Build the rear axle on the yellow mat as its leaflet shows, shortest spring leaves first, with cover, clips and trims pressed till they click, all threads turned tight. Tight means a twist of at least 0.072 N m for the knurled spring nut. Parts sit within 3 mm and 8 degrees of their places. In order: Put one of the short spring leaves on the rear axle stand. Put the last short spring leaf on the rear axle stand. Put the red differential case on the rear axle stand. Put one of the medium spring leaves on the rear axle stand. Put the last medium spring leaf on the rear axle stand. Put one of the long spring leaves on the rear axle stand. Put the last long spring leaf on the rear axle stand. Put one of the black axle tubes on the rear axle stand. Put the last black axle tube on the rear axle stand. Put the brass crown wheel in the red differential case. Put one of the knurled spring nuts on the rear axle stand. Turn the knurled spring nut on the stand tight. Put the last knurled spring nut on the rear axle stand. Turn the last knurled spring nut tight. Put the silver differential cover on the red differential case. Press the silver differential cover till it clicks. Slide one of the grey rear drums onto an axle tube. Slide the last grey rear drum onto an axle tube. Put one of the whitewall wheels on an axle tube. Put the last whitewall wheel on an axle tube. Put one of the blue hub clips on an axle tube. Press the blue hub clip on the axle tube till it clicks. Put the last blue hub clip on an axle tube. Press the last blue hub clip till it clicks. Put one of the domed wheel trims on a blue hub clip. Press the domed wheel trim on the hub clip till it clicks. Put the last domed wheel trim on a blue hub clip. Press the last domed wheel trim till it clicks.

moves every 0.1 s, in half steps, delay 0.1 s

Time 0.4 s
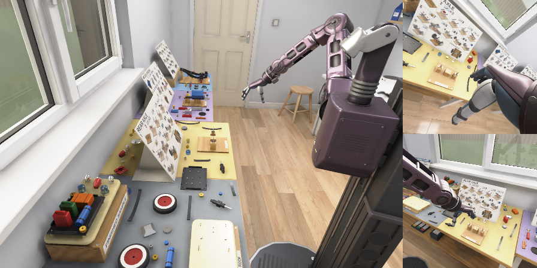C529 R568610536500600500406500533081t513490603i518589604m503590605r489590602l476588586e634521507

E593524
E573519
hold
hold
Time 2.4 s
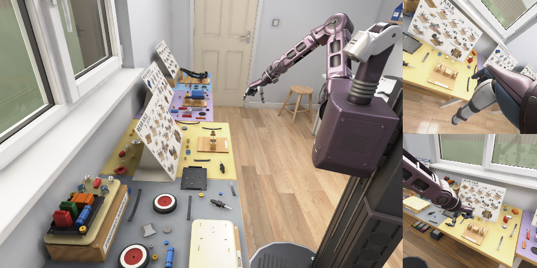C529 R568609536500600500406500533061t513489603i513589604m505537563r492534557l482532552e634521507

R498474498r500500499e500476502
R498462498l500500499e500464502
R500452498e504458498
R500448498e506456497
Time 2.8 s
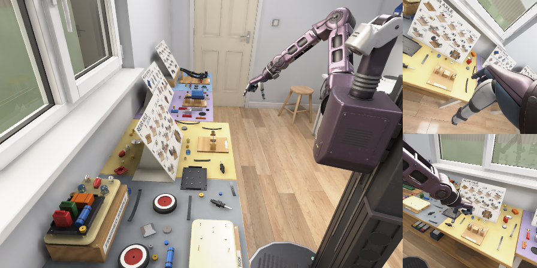C529 R568602536500600500406500533061t513489603i513589604m505537562r492533556l482533550e634514507

R500452498e504458500
R498454498e502458500
R498458498e500460502
R498460498e500460502
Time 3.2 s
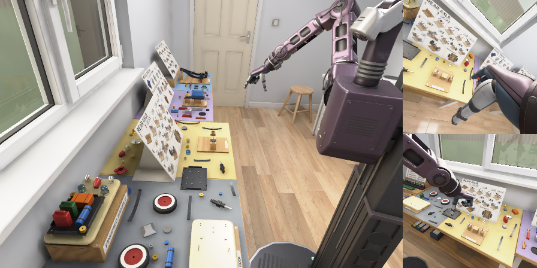C529 R568592536500600500406500533061t513489603i513589604m505537562r492533556l482533550e635504506

R500462498e502462504
R500460498e502460502
R500458498e502460502
R498454498e502458500
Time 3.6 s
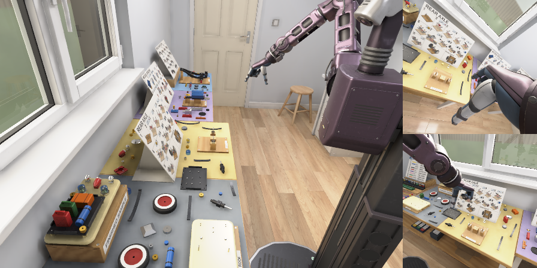C529 R568583536500600500406500533061t513489603i513589604m505537562r492533556l482533550e635495506

R498456498e502460502
R498458498e502460502
R500466498e499464506
R500480496e495472510
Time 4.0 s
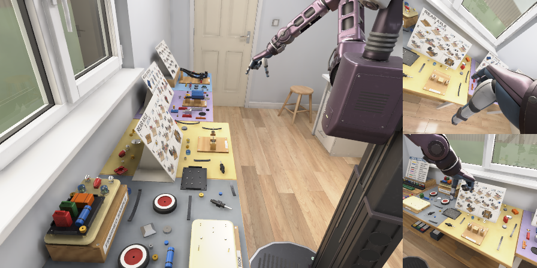C529 R568575536499600500406500533061t513489603i513589604m505537562r492533556l482533550e635487507

hold
R498498498
hold
hold
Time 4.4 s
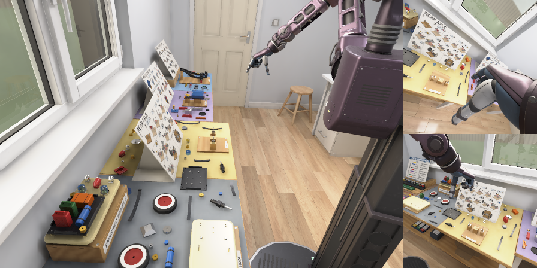C529 R568574536500600500406500533061t513489603i513589604m505537562r492533556l482533550e634485507

hold
B501501501
B507506507
B516515518
B525526528
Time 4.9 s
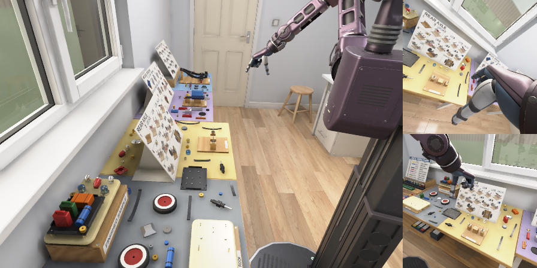C529 R566574535499600499405499532061t513489603i513589604m505537562r492533556l482533550e628485506

B533534537
B539540544
B542543548
B542544549
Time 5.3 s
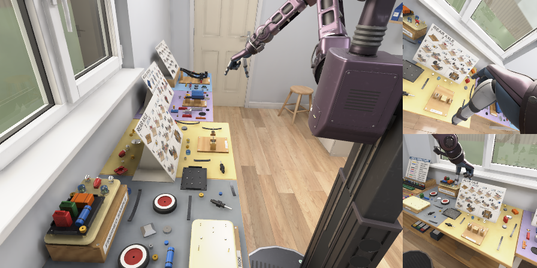C529 R531574516500600500402500520061t513489603i513589604m505537562r492533556l482533550e596485494

B542543548
B538539543
B532533536
B524525527
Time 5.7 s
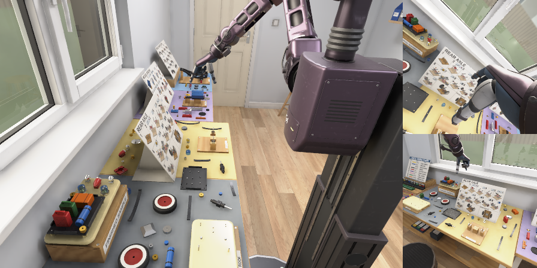C529 R496574489500600500400500507061t513489603i513589604m505537562r492533556l482533550e565485478

B515515517
hold
hold
hold
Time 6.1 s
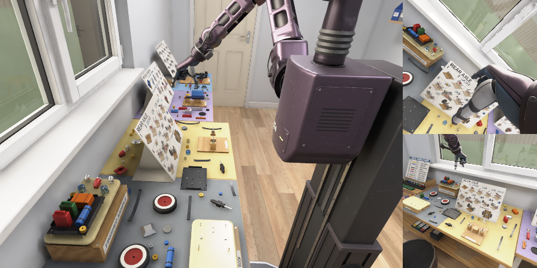C529 R486574480500600500400500502061t513489603i513589604m505537562r492533556l482533550e559485473

hold
hold
hold
hold
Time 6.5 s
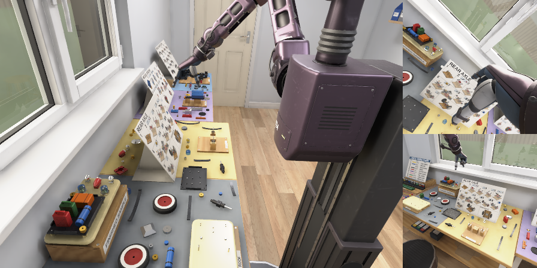C529 R487574481500600500400500502061t513489603i513589604m505537562r492533556l482533550e558485473

hold
hold
hold
R503500499t500501500i500499500
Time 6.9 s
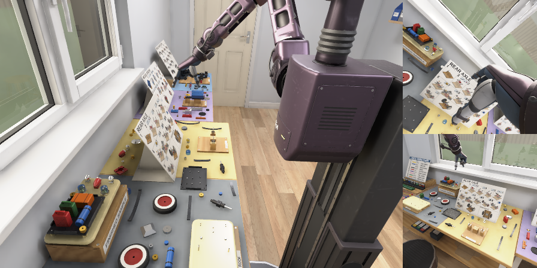C529 R487574481500600499400500502061t513489603i513589604m505537562r492533556l482533550e558485473

R513510515501496503500t500508501i500491500
R529524533501492507500t500512496i500489497
R544542554500490509500t500515490i500485488
R553558569500490511500t500513487i500488488
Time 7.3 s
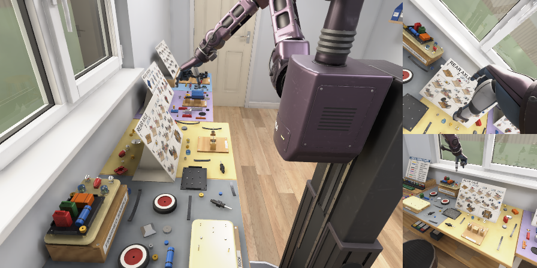C529 R491577486496600500400496499045t513500603i513578603m505537562r492533556l482533550e567492481

R553572574499496513500t500510490i500490491
R550584570496504514500t501511495i501490497
R542594562495514511500t501510498i501491499
R536602553493524510500t501505499i501495499
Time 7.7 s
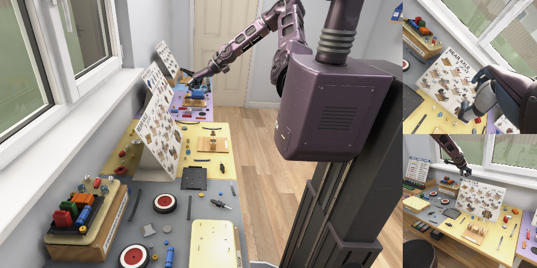C529 R501594502487599497401486498023t513514591i513563592m505537562r492533556l482533550e582516494

R530608542492536508500i500496500
R526614531490546502500i500498500
R521616518489556500500
R515614505490564498500t500503500e451554518
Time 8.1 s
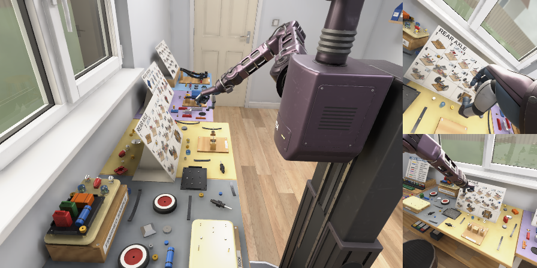C529 R507617510481598495405483526017t514517590i514558592m505537562r492533556l482533550e584533498

R511608494492568494500t500505499i501494498m500500499r500500499e429548517
R511602485491568490500t500503500i500499500m499500500e426556513
R511592481493568486500t500506499i501494498m500500499l500500499
R510586478496568485500t500500501i500503501m500500501l500500501
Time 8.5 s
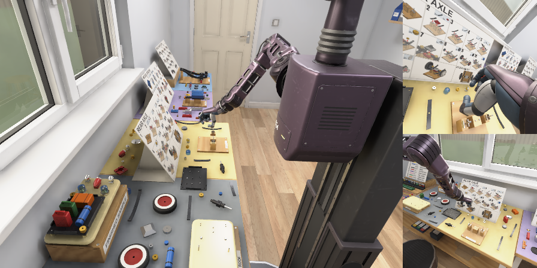C529 R509639508483598496427490567012t514521590i515555591m505536562r492533555l482533550e569545501

R511582474498568486500l500500501
R509576474498568484500i499504501m500500501
R509570474498564484500
R509560475500558485500
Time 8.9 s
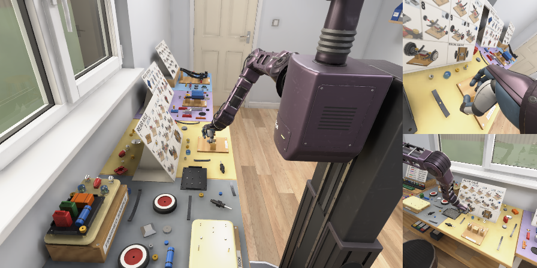C529 R511656503492600499465499594013t514521591i514558591m505536563r492533555l482533551e555560499

R508546482501546487500
R506530485501532492500
R505514493502516496500
R503504497501506498500
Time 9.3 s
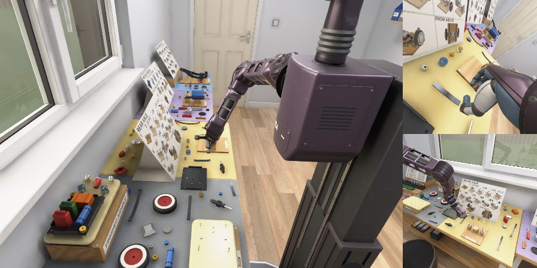C529 R512665499499600500493500600013t514521591i514558591m505536563r492533555l482533551e548567496

hold
R499498497
hold
hold
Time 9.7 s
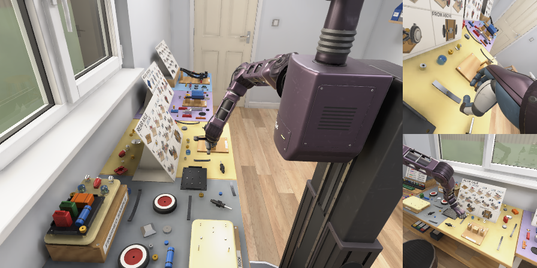C529 R512665499500600500495500600013t514521591i514558591m505536563r492533555l482533551e548567495

hold
R499498497
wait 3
R483518495
R466536492
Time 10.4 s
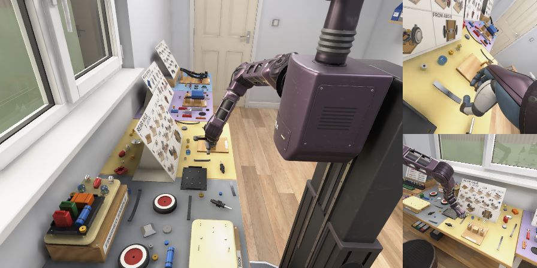C529 R511667499500600500495500600013t514521591i514558591m505536563r492533555l482533551e547569495

R464544493500502500500e461536474
R474544495e466534474
R485542495
R496536498
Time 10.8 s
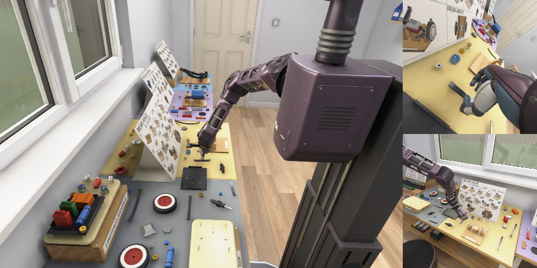C529 R505676498500600500496500600013t514521591i514558591m505536563r492533555l482533551e540576489

R501522498
hold
hold
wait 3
R502498501
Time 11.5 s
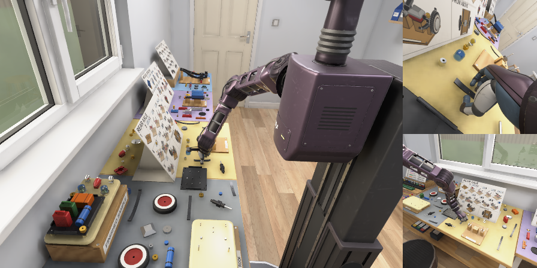C529 R505679498500600500496500600013t514521591i514558591m505536563r492533555l482533551e539578488

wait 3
R501500498
hold
R501502498
R501502498
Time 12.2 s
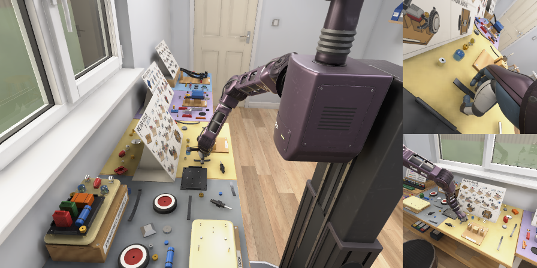C529 R505679498500600500496500600013t514521591i514558591m505536563r492533555l482533551e540578488

R501502498
hold
R499502497
hold
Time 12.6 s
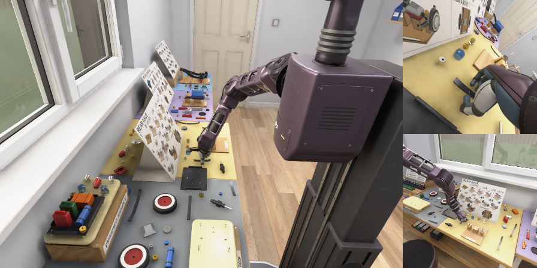C529 R505680498500600500496500600013t514521591i514558591m505536563r492533555l482533551e539579488

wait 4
R501500498
hold
R501502498
Ri500500501
hold
hold
Ri500500501
R500502500
hold
R500500500
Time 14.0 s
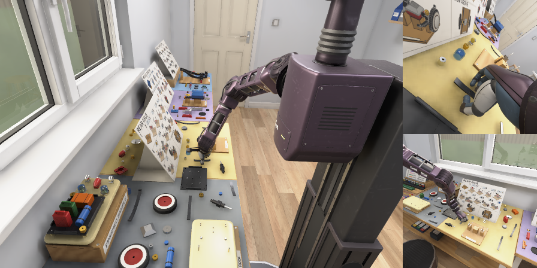C529 R505680498500600500496500600013t514521591i514557591m505536563r492533555l482533551e539579487

Rt500505500i500495501
hold
Ri500495500
Rt500502500i500495500
Rt500502500i500495500
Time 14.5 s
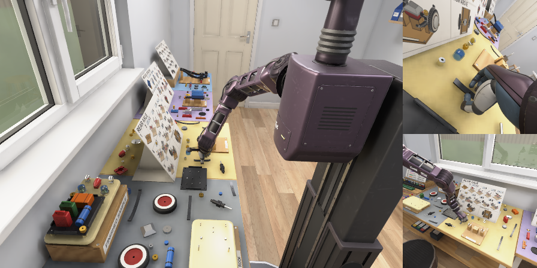C529 R505680499500600500496500600006t514526591i515553592m505536563r492533555l482533551e539579488

Rt500497500i501495500
Ri501495500
Ri501495500
Ri500496500
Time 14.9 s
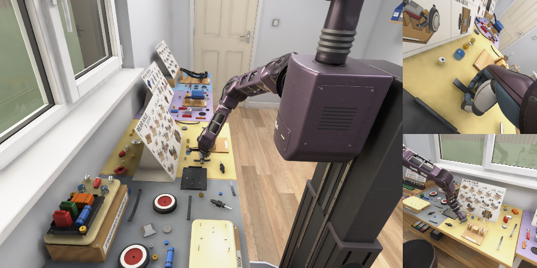C529 R505680499500600500496500600005t514524591i516547591m505536563r492533555l482533551e539579488

R501502498t500501500i499500500l500500499
Rt500503499i500499499m500500498r500501499l500500498
R501500498m500500497r500500498
Rt500503499r500500498l501500498
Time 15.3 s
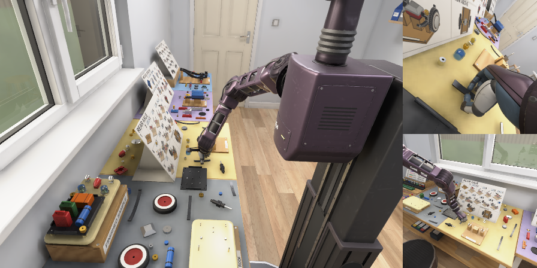C529 R505680498500600500495500600004t514525590i516546591m505536562r492534554l482533549e539579487

Ri500498499m500500497r500500498l501501498
hold
hold
R501494498t500501499m500500499r500501499l500500499
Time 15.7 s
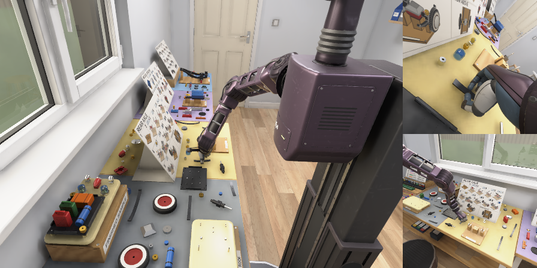C529 R505680498500600500495500600003t514526590i516546591m505537558r492534552l482534547e539579488

R501488498
R500482500
R500476500
R501472498
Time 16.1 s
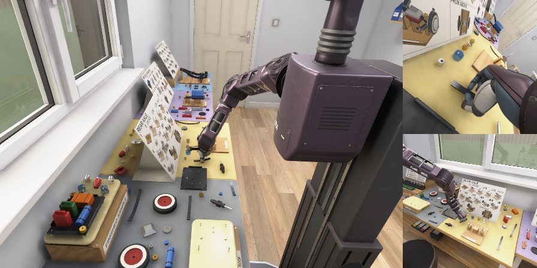C529 R505678499500600500495500600003t514526590i516546592m505537558r492535552l482534546e541577489

R501470498
R501466498
R501466498
R501478498
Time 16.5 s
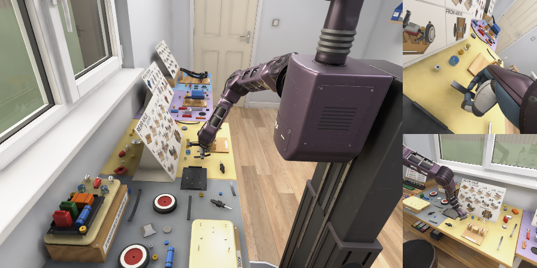C529 R505671499500600500496500600003t514526590i516546592m505537558r492535552l482533546e543572492

hold
R499498497
Ri501496498r500500499
hold
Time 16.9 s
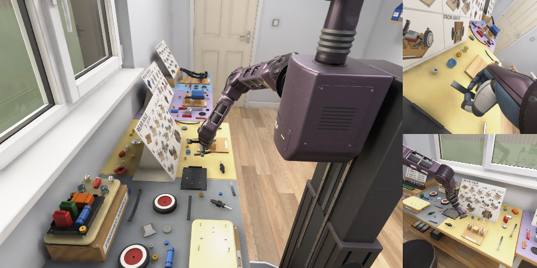C529 R505669499500600500496500600003t514526590i516546592m505537558r492535551l482533546e543571492

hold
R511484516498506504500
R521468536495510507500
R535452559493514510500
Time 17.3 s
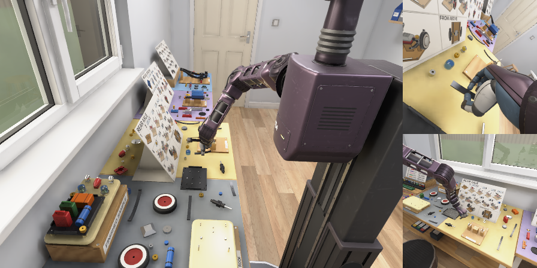C529 R507666502498600498499502600003t514525590i516546591m505537558r492535551l482533546e546568495

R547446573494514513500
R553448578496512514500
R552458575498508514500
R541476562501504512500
